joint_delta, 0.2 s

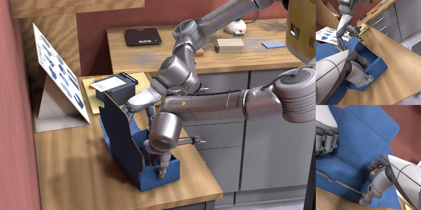R joints 51 28 -70 97 13 -72 76, 685 -7 77, 15 2 -99, 98 13 15, 95, tips 10 -4 135, 24 106 137, 7 109 135, -11 109 132. L joints 67 51 -80 82 117 -49 -61, 665 191 49, 0 1 -100, -1 100 1, 5, tips 17 -42 133, 25 -64 135, 6 -61 136, -11 -60 131. Torso joints 863. Base. Camera 985 1333 911, -23 -85 -47, -96 27 -1

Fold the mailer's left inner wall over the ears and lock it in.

R504497502493507502496508t499493498i501507498m500504500r500505500 L499499500498500499498495t502490497i499508498m500502499r500500500
